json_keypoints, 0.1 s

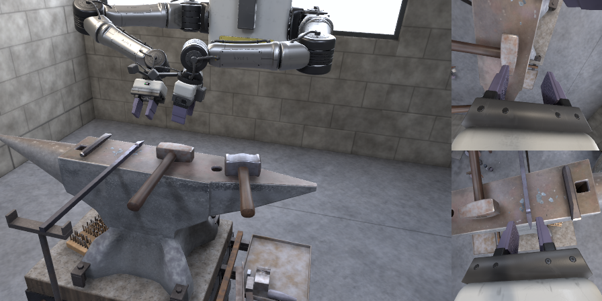R 499 -231 512, 71 0 -71, -1 -100 0, 34. L 536 -87 541, 1 -21 -98, -100 -3 0, 60. Base. Camera 1429 252 914, -87 -20 -45, -25 97 4
{"right": {"points": [414.7, -230.5, 597.1, 499.7, -204.2, 512.3, 499.2, -257.9, 512.1]}, "left": {"points": [534.5, -62.2, 658.4, 495.9, -88.6, 540.9, 575.8, -86.2, 541.3]}, "base": [0.0, 0.0, 0.000]}

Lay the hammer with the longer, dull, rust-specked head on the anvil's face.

{"right": {"points": [404.3, -230.9, 609.1, 489.3, -204.7, 524.2, 488.8, -258.5, 524.1]}, "left": {"points": [522.2, -57.0, 668.4, 482.8, -83.3, 551.1, 562.7, -81.0, 551.1]}}
